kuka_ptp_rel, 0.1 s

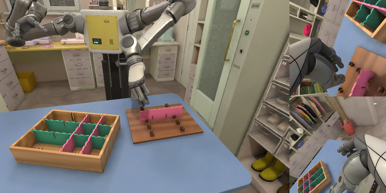R joints 31 69 9 143 -116 85 -52, 488 -212 345, 50 75 -42, 76 -62 -20, 104, tips 9 -10 133, 25 112 135, 7 113 135, -11 113 131. L joints 99 69 -123 115 41 -62 81, 676 373 131, 1 45 -89, -100 -1 -2, 14, tips 16 -36 134, 26 -66 136, 6 -65 135, -11 -44 71. Torso joints 719. Base. Camera 1222 444 454, -87 -12 -49, -14 99 1

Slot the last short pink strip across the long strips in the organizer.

R: PTP_REL {A1 0.20, A2 0.03, A3 -0.04, A4 -0.04, A5 0.10, A6 0.09, A7 0.04}
L: PTP_REL {A1 -0.29, A2 0.10, A3 -0.20, A4 -0.20, A5 2.01, A6 -2.84, A7 2.76}
L: GRIP(14.1)
